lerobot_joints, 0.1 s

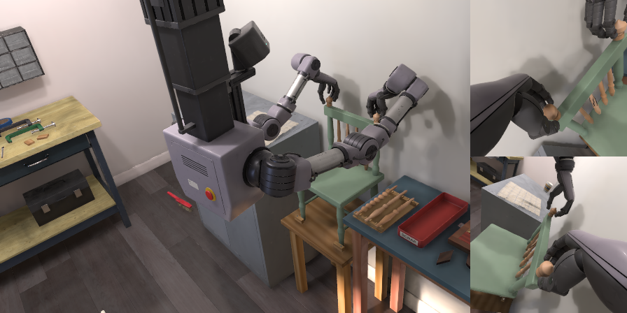R joints 73 9 42 -140 102 116, 679 -158 284, 0 0 -100, 36 93 0, 32, tips 15 23 124, 23 71 125, 5 70 125, -13 71 121, -33 71 109. L joints 67 -14 63 3 -95 -14, 713 95 283, 0 0 -100, -89 45 0, 32, tips 15 -23 125, 23 -70 126, 5 -69 125, -13 -70 122, -33 -71 109. Torso joints 478. Base. Camera -628 -913 1110, 51 67 -53, 72 -68 -16
{"right_j1.pos": 72.7, "right_j2.pos": 8.8, "right_j3.pos": 42.0, "right_j4.pos": -140.4, "right_j5.pos": 101.6, "right_j6.pos": 116.2, "right_grip.pos": 34, "right_thumb_x.pos": 15.0, "right_thumb_y.pos": 23.1, "right_thumb_z.pos": 124.4, "right_index_x.pos": 22.6, "right_index_y.pos": 70.6, "right_index_z.pos": 125.1, "right_middle_x.pos": 5.0, "right_middle_y.pos": 70.0, "right_middle_z.pos": 125.0, "right_ring_x.pos": -12.9, "right_ring_y.pos": 70.5, "right_ring_z.pos": 121.5, "right_little_x.pos": -33.1, "right_little_y.pos": 70.9, "right_little_z.pos": 109.3, "left_j1.pos": 66.9, "left_j2.pos": -14.4, "left_j3.pos": 63.0, "left_j4.pos": 3.5, "left_j5.pos": -94.6, "left_j6.pos": -14.0, "left_grip.pos": 33, "left_thumb_x.pos": 14.8, "left_thumb_y.pos": -23.0, "left_thumb_z.pos": 124.5, "left_index_x.pos": 22.5, "left_index_y.pos": -70.1, "left_index_z.pos": 125.5, "left_middle_x.pos": 5.0, "left_middle_y.pos": -69.2, "left_middle_z.pos": 125.0, "left_ring_x.pos": -12.9, "left_ring_y.pos": -70.3, "left_ring_z.pos": 121.6, "left_little_x.pos": -33.2, "left_little_y.pos": -71.4, "left_little_z.pos": 109.3, "t1.pos": 478.4, "forward.pos": 0.0, "left.pos": 0.0, "turn_left.pos": 0.0}

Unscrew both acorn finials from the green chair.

{"right_j1.pos": 69.9, "right_j2.pos": 8.7, "right_j3.pos": 48.6, "right_j4.pos": -141.7, "right_j5.pos": 100.7, "right_j6.pos": 124.1, "right_grip.pos": 33, "right_thumb_x.pos": 14.9, "right_thumb_y.pos": 23.3, "right_thumb_z.pos": 124.4, "right_index_x.pos": 22.5, "right_index_y.pos": 70.6, "right_index_z.pos": 125.0, "right_middle_x.pos": 5.0, "right_middle_y.pos": 69.3, "right_middle_z.pos": 125.2, "right_ring_x.pos": -12.9, "right_ring_y.pos": 69.9, "right_ring_z.pos": 121.6, "right_little_x.pos": -33.6, "right_little_y.pos": 70.9, "right_little_z.pos": 109.4, "left_j1.pos": 68.3, "left_j2.pos": -12.7, "left_j3.pos": 61.1, "left_j4.pos": 9.4, "left_j5.pos": -95.4, "left_j6.pos": -20.2, "left_grip.pos": 33, "left_thumb_x.pos": 14.6, "left_thumb_y.pos": -23.3, "left_thumb_z.pos": 124.3, "left_index_x.pos": 22.6, "left_index_y.pos": -70.8, "left_index_z.pos": 125.0, "left_middle_x.pos": 5.0, "left_middle_y.pos": -69.8, "left_middle_z.pos": 125.1, "left_ring_x.pos": -12.9, "left_ring_y.pos": -70.2, "left_ring_z.pos": 121.7, "left_little_x.pos": -33.5, "left_little_y.pos": -71.5, "left_little_z.pos": 109.3, "t1.pos": 478.5, "forward.pos": 0.0, "left.pos": -0.1, "turn_left.pos": 0.0}
